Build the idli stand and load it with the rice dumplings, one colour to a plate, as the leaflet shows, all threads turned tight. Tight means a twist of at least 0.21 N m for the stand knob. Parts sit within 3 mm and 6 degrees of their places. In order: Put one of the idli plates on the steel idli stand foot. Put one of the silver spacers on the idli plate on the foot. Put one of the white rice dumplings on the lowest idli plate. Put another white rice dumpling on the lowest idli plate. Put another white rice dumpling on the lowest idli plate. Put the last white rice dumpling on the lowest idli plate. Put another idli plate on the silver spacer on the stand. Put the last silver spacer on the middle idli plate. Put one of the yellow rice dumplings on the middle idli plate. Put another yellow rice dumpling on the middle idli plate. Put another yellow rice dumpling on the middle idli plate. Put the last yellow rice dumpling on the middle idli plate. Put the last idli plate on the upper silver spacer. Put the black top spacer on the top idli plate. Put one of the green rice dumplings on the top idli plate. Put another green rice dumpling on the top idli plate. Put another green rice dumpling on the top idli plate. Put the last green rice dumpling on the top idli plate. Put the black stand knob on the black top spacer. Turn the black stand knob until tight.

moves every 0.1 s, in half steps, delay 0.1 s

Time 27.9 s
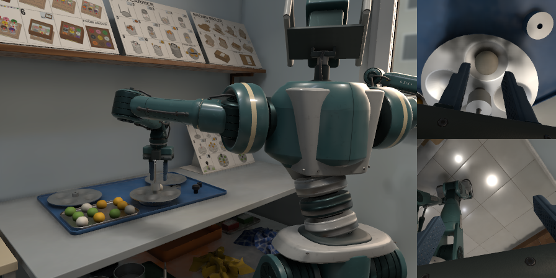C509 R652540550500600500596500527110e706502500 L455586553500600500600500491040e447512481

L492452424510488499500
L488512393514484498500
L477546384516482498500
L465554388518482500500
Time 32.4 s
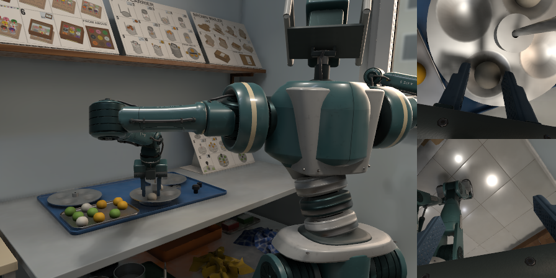C509 R652540550500600500596500527110e706502500 L452591526495597525598500518040e444518441

L419470473488476496500
L400496466484472496500
L394514463484470496500
L392524463485468494500
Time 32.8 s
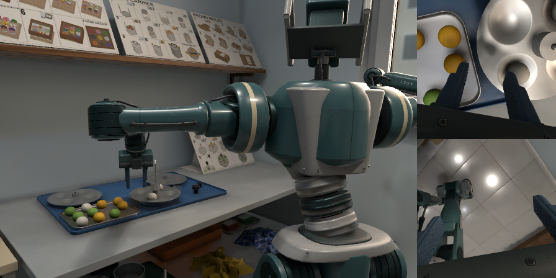C509 R652540550500600500596500527110e706502500 L440584522495598519596499529044e445518437

L394524463487468494500
L398524464487470494500
L402522465487472494500
L419518471489476494500
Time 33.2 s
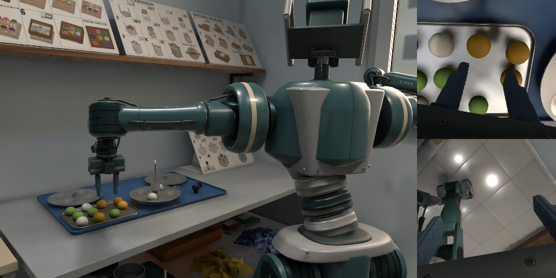C509 R652540550500600500596500527110e706502500 L418589513497600508586499551044e444518441

L440514480492482497500
L467506490496490499500
hold
hold
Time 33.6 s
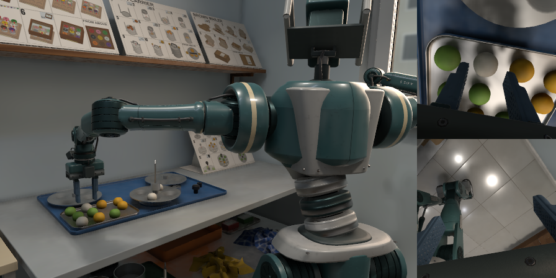C509 R652540550500600500596500527110e706502500 L402592508500600500577500564044e443517448

L500500500
L500504500
L500526500
L500544500
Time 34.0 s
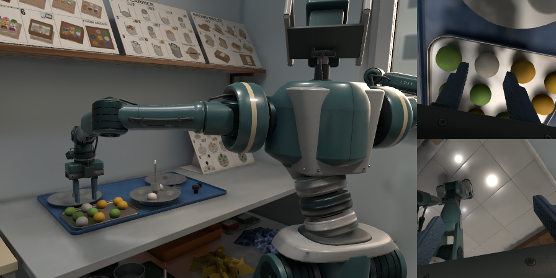C509 R652540550500600500596500527110e706502500 L402592508500600500577500564044e443517448

L500536500
L500516500500500500485
hold
hold
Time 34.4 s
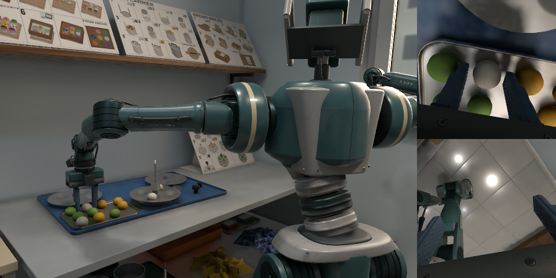C509 R652540550500600500596500527110e706502500 L402599508500600500577500564044e443518451

hold
L500494500
L500468500
L506436501
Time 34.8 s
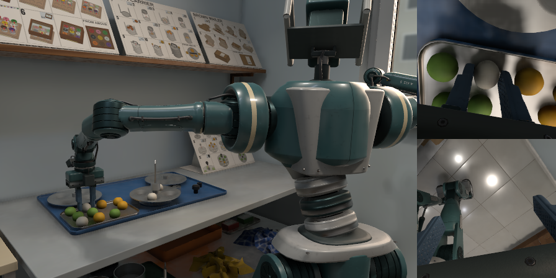C509 R652540550500600500596500527110e706502500 L402599508500600500577500564031e443518450

L532416502500496500500
L560418502500492500500
L593446502500488500500
L614478505498484500500
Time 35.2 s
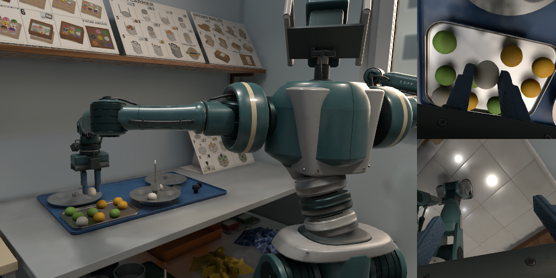C509 R652540550500600500596500527110e706502500 L408583508500600500575500566030e444517443

L625496513498482498500
L624502523500482498500
L620504538500482498500
L614502554500482498500
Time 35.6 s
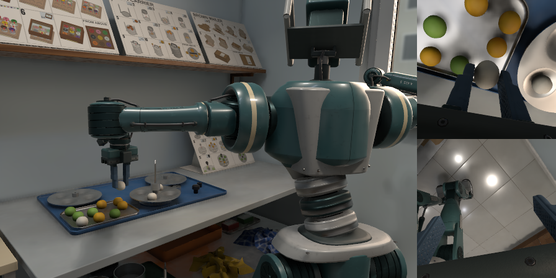C509 R652540550500600500596500527110e706502500 L433580511499600500566501575030e445518437

L605502571498482498500
Re500500500 L596504582498482498500e491482598
L587514584500484498500
L576524579500484498500
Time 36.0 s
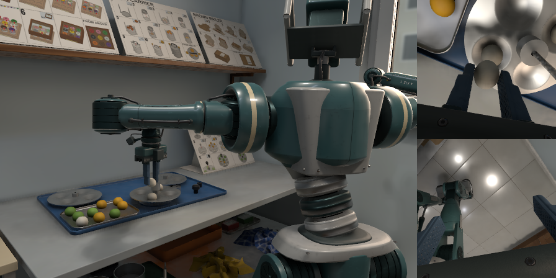C509 R652540550500600500596500527110e706502500 L456581526499600499556501583030e443516453

L554542552500486498500
L527548528500490500500
L509536509
L502518502502498498500
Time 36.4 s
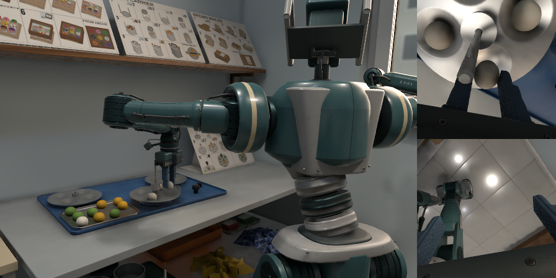C509 R652540550500600500596500527110e706502500 L467588538500600499547501588030e444515469

hold
hold
hold
L502510500
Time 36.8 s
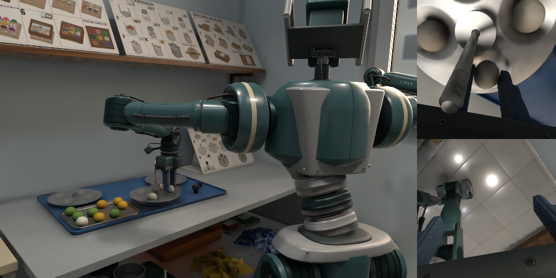C509 R652540550500600500596500527110e706502500 L468591538500600500546500589030e444516470

L504520501
L502518498
L500508500500500500510
hold
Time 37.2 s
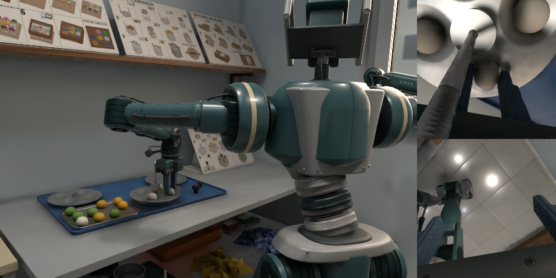C509 R652540550500600500596500527110e706502500 L468594538500600500546500589030e444517470

L500502500
hold
L500496498
L497470496
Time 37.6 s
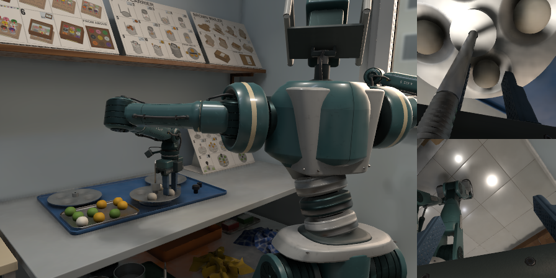C509 R652540550500600500596500527110e706502500 L468594538500600500546500589040e444517470

L488444486500500500504
L469446458
L449466427
L435488411
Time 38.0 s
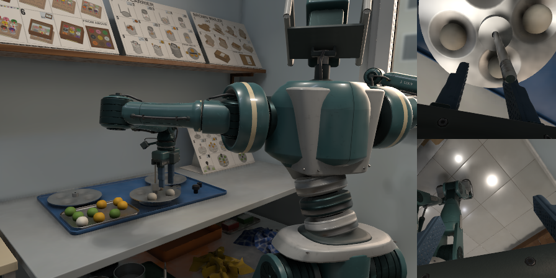C509 R652540550500600500596500527110e706502500 L464584532500600500546500589044e443515463

L430506406
L428516408
L425516409
L419516414500500502500e527512417
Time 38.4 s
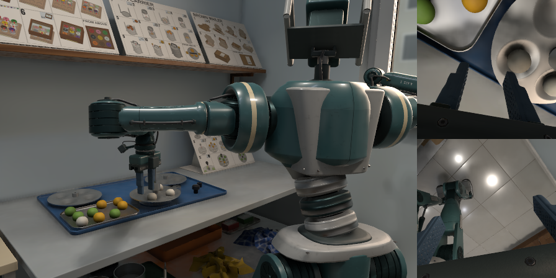C509 R652540550500600500596500527110e706502500 L449586511501600500546499589044e445518440

L414516420e525514431
L409516427e524516445
L405516429
L404514433
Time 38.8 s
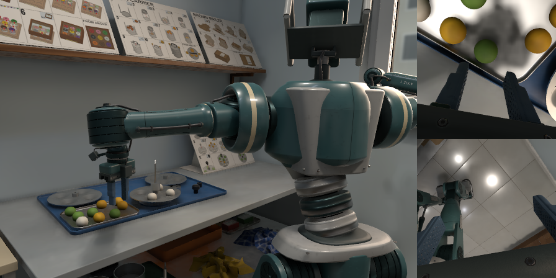C509 R652540550500600500596500527110e706502500 L433589496500600500546500589044e450520424

L408514437
L422512447
L441508462
L468504480
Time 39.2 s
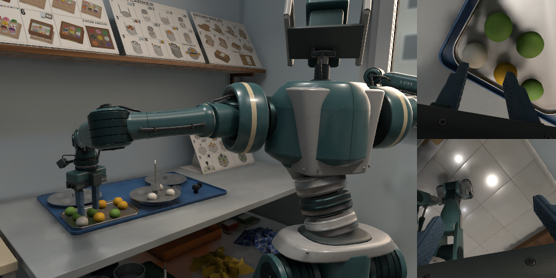C509 R652540550500600500596500527110e706502500 L412592481501600500546499589044e452521420

L491502495
hold
hold
L500524500
L498546498e494504511
